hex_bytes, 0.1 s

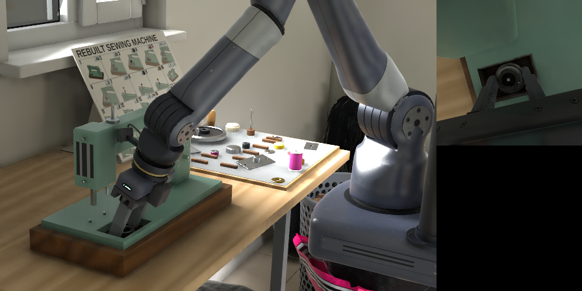R -142 501 1134, -35 92 19, 46 0 89, 42. Base. Camera 558, 1 29 96, 100 -4 0

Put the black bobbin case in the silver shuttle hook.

8027FF7CC8008008009D8800800800
